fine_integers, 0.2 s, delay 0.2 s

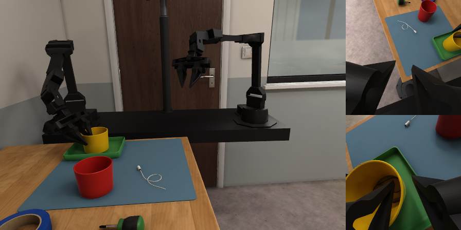R 454 -263 60, 14 58 -80, 97 -25 -1, 32. L 353 94 230, 47 -22 -85, -50 -87 -5, 30. Camera 1151 45 343, -96 -1 -27, 0 100 -3
45437,-26299,5953,-21047,-16234,-6852,3214,35296,9395,23045,28324,-7745,8150,3038

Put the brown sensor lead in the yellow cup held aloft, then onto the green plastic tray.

45108,-27409,9478,-21014,-16247,-6857,3813,35296,9393,23046,28308,-7751,8162,3038
